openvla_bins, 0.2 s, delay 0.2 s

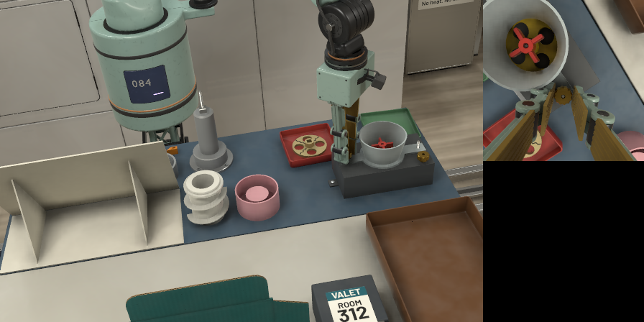R 244 -28 1485, 10 77 63, -56 56 -60, 29. Camera 1037, -10 -77 -63

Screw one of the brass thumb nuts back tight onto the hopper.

128 128 128 121 80 87 58
